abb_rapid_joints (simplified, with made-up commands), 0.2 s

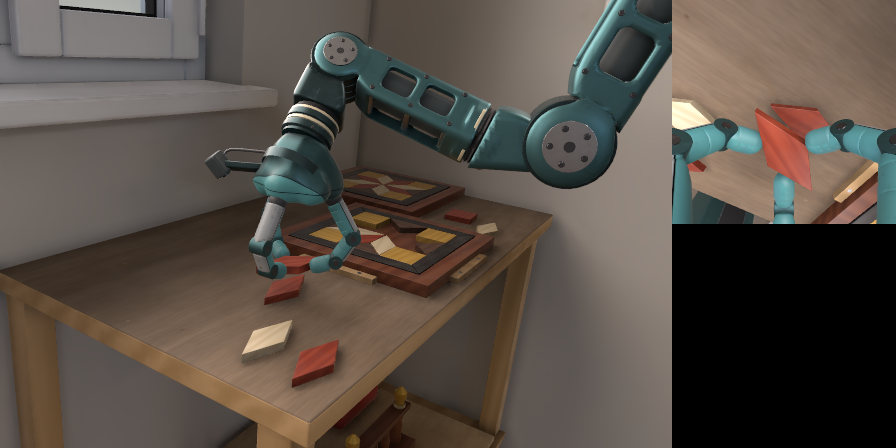R joints -45 12 96 39 -96 111, 303 320 40, 0 1 -100, 53 -85 -1, 40, tips 0 -29 136, 25 14 136, -24 14 136. Torso joints 732. Base. Camera -275 598 308, 83 -47 -30, -47 -88 8
MoveAbsJ [-44.9,12.5,96.2,39.4,-96.1,111.3], v10, fine, tool0;
g_MoveTo 39.9;
Set_thumb [0.0,-28.6,135.9];
Set_index [24.7,14.3,136.0];
Set_middle [-23.8,13.8,136.0];
Set_torso [731.5];
Set_base [0.0,0.0,0.0];

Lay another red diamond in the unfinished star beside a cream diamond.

MoveAbsJ [-36.8,5.3,106.4,35.3,-91.3,123.4], v300, fine, tool0;
g_MoveTo 37.6;
Set_thumb [0.0,-28.2,135.7];
Set_index [22.7,13.3,135.3];
Set_middle [-22.5,13.1,135.5];
